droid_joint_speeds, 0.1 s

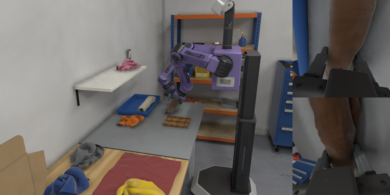R joints 100 22 42 84 -26 -81 -28, 433 -160 34, -47 0 -88, 88 -1 -47, 51. L joints 109 -10 41 109 -106 -62 63, 425 -23 34, 53 0 -85, -85 0 -53, 58. Torso joints 796. Base. Camera 57 1772 732, 29 -90 -32, -95 -30 -3

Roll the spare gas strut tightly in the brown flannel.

[0.00, 0.00, 0.00, -0.01, 0.00, 0.00, 0.00, 0.51, -0.01, -0.02, 0.00, -0.03, 0.02, 0.01, -0.02, 0.45, 0.000, 0.000, 0.000, 0.00]
